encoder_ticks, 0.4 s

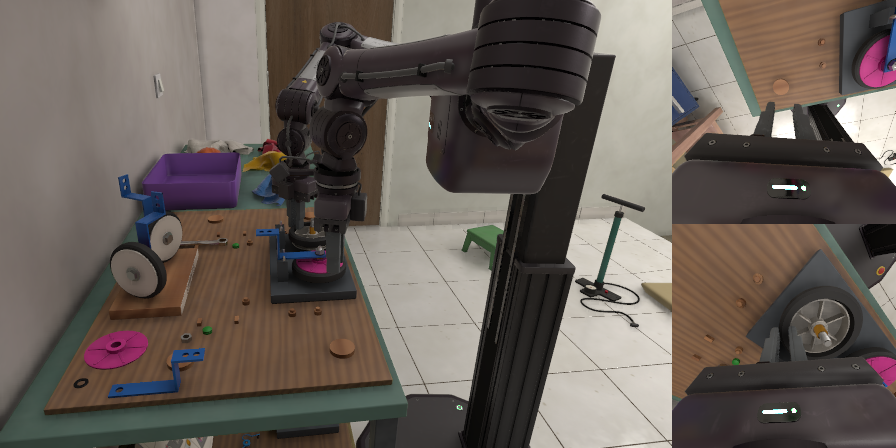R joints 105 32 -121 110 -64 4 110, 429 -127 78, 0 0 -100, -82 57 0, 13. L joints 136 67 -130 137 -80 13 -35, 334 262 184, 0 0 -100, -18 -98 0, 26. Torso joints 765. Base. Camera 343 912 531, -1 -92 -40, -100 0 2
3242,2410,674,3299,1316,2096,3305,13,3592,2813,567,3611,1136,2197,1652,26,765,0,0,2048

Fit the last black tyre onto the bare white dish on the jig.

3241,2409,675,3298,1315,2097,3304,23,3592,2813,567,3611,1135,2197,1652,26,765,0,0,2048
